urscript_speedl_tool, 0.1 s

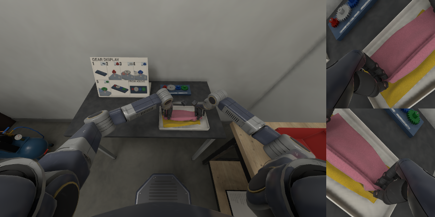R 230 621 398, 0 95 -33, -16 32 93, 1, tips 14 35 126, 21 51 126, 3 52 126, -13 47 121, -28 49 109. L 40 621 402, 0 94 -33, -18 -32 -93, 1, tips 16 -35 125, 22 -51 126, 4 -52 126, -13 -47 122, -28 -49 109. Base. Head 0 53. Camera 668, 0 80 60, 100 0 0

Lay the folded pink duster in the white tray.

speedl(in_tool([0.000, 0.000, 0.000, 0.00, 0.00, 0.00]), a=5) # right
rq_move(255) # right
set_thumb([0.000, 0.000, 0.000]) # right
set_index([0.000, 0.000, 0.000]) # right
set_middle([0.000, 0.000, 0.000]) # right
set_ring([0.000, 0.000, 0.000]) # right
set_little([0.000, 0.000, 0.000]) # right
speedl(in_tool([-0.010, 0.002, -0.001, 0.00, 0.00, 0.00]), a=5) # left
rq_move(255) # left
set_thumb([0.000, 0.000, 0.000]) # left
set_index([0.000, 0.000, 0.000]) # left
set_middle([0.000, 0.000, 0.000]) # left
set_ring([0.000, 0.000, 0.000]) # left
set_little([0.000, 0.000, 0.000]) # left
set_base([0.000, 0.000, 0.00])
set_head([0.00, 0.00])
